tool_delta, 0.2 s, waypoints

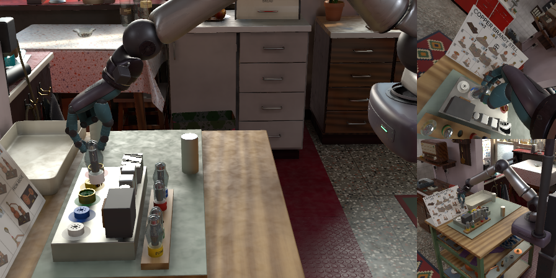R -238 452 1055, 1 100 0, -100 1 1, 18, tips 16 30 124, 24 63 126, 6 63 125, -10 43 56, -22 42 51. Base. Camera 703, 0 39 92, 100 1 0

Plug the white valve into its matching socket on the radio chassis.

R507515505499500476485t503525491i497485495m499489495r500500500l501499500 B500500500
